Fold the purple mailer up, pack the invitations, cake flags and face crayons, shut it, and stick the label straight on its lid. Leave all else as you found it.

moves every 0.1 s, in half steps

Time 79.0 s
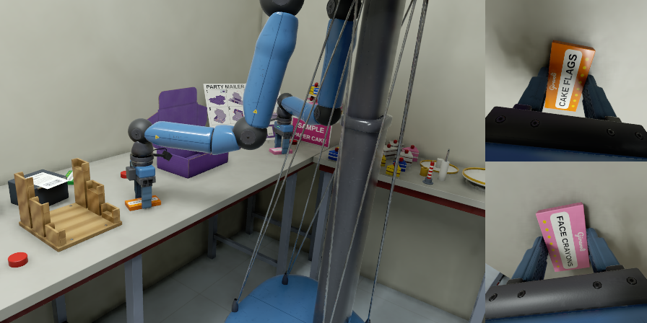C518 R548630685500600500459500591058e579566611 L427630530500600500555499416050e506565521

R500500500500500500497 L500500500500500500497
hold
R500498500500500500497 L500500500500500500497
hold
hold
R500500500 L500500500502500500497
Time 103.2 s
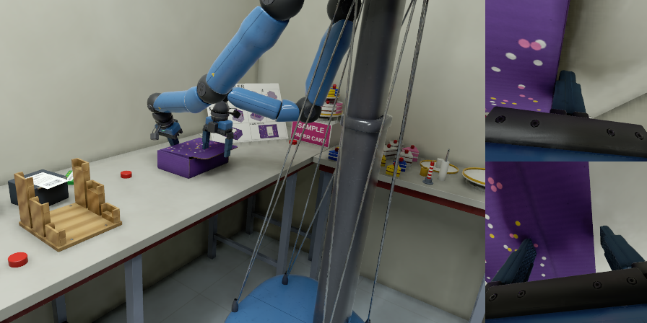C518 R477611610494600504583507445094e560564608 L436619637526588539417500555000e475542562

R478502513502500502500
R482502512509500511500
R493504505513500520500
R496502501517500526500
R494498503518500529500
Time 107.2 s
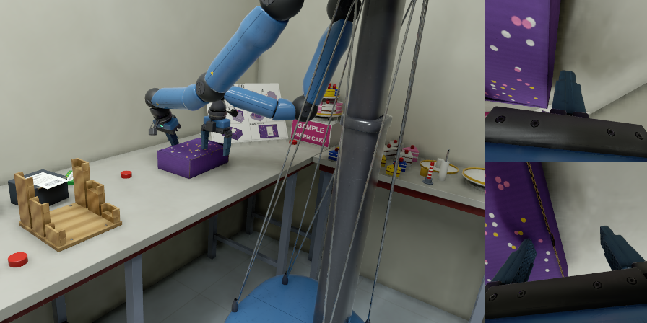C518 R476609610499600501583502445094e556563609 L433613639526588540416500554000e474541562

R500438500 L473406476508450469500
R500460498 L466424441511440463500
L457450413513438463500
L453468399513438461500
R500500500 L454478395513440461500
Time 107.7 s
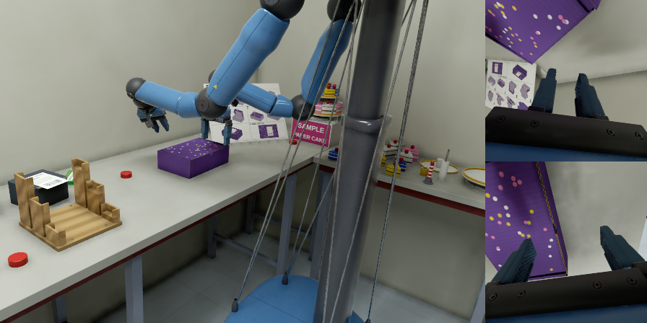C518 R476600610499600501583501445094e554562609 L422595622524574563404528505030e477551544

L454482395511440461500
L456484395511438461500
L456484393511438463500
L458482393511440463500
L456482395513440463500
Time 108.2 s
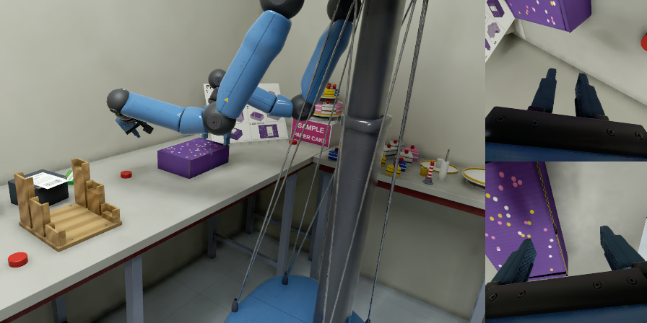C518 R476600610499600501583501445094e554562609 L409590592506560580432561459030e484558527

L456482395511438463500
L456482395511438463500
L455482397511440465500
L455484397511440465500
L454482395511438463500
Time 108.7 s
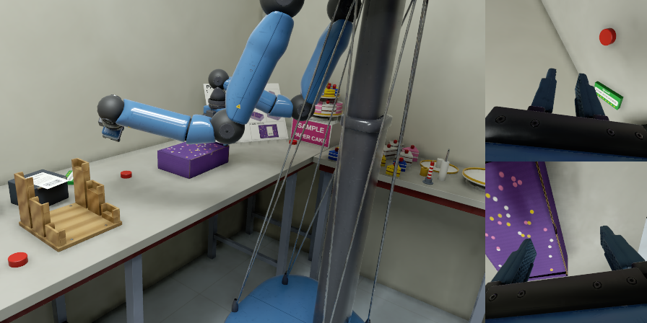C518 R476600610499600501583501445094e554562609 L397585562477554581489581443030e490561518

L456482395511440463500
L456482395511440463500
L454482395511438463500
L453482397511442465500
L455482397508454473500
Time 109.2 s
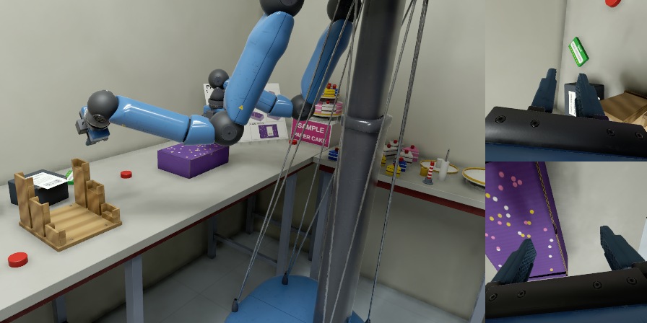C518 R476600610499600501583501445094e554562609 L384579533453558566547580463030e488560512

L456486395504470482500
L455498397501486492500
L459520404500496498500
L476560440
L493594479
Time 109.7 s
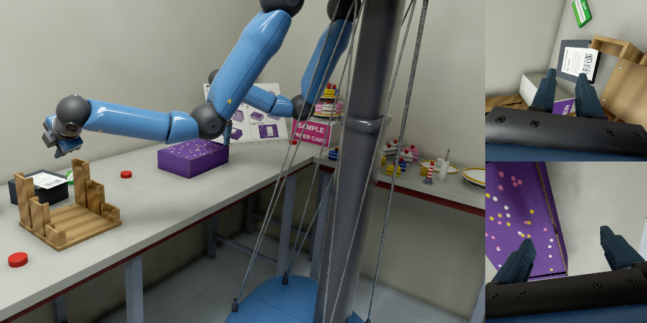C518 R476600610499600501583501445094e554562609 L373584507449560561558577473030e477554502

L502598500
L505578507
L505542507
hold
L502500500
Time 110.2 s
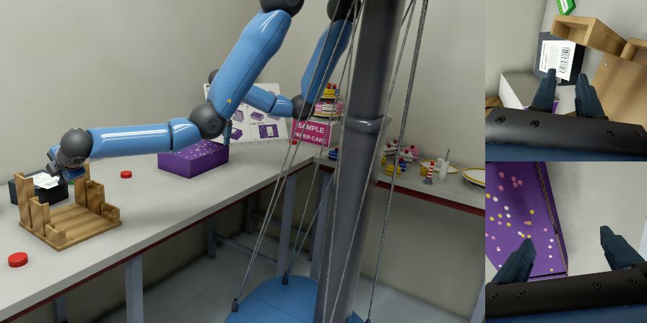C518 R476601610499600501583501445094e554562609 L374601508449561561558577472030e477554502

L500500500
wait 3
R502498500
L500498500
hold
hold
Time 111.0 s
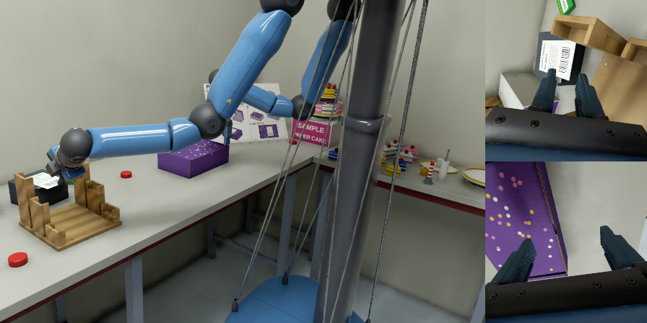C518 R476600610499600501583501445094e554562609 L374601508449561561558577472030e477554502

hold
L486514514
L472530527
L468536530
L472534530
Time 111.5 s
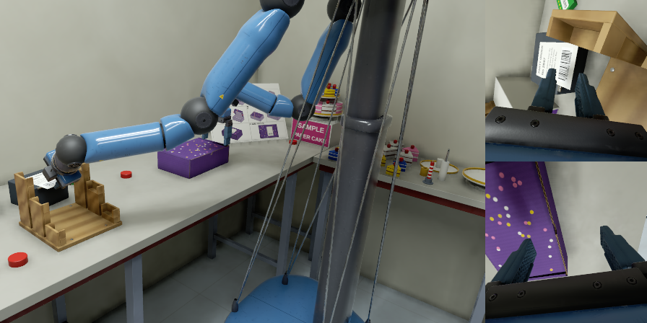C518 R476600610499600501583501445094e554562609 L368608513449561561558577472030e472551502

L478524525
L485516518
L490512513
L490510513
L491498509
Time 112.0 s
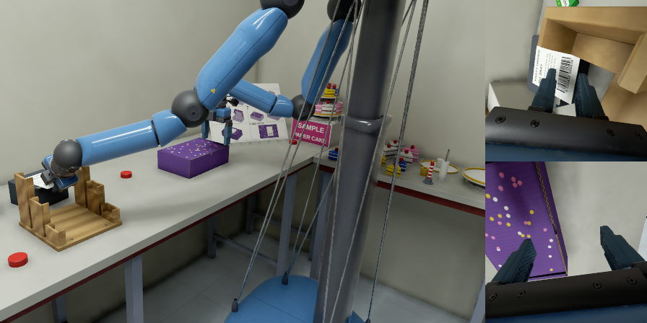C518 R476600610499600501583501445094e554562609 L364612518449561561558577472030e466547503

L493484505
L495480503
L494480501
L496486499
L500494500
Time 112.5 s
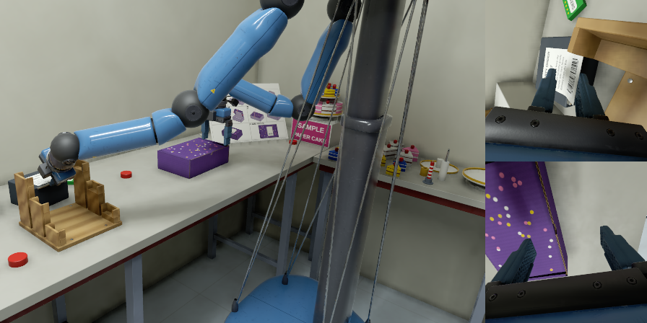C518 R476600610499600501583501445094e554562609 L363607519449561561558577472030e466547504

hold
L500500500500500500470
hold
hold
hold
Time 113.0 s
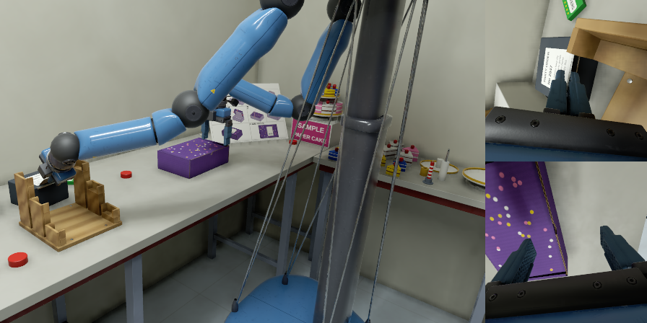C518 R476600610499600501583501445094e554562609 L363608519449561561558576472002e466547504

hold
hold
hold
hold
L498488502
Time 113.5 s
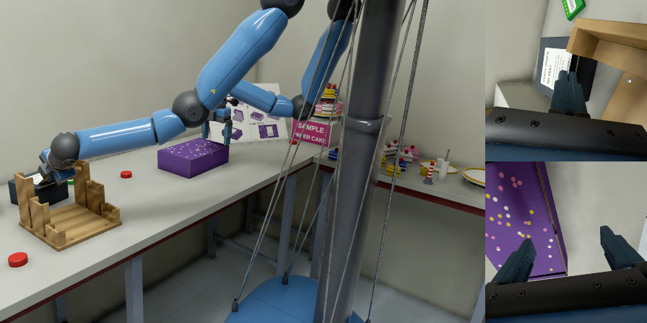C518 R476600610499600501583501445094e554562609 L363607519449561561558576472000e466547504

L500476502
L500462500
L500454500
L502452500
L500452500
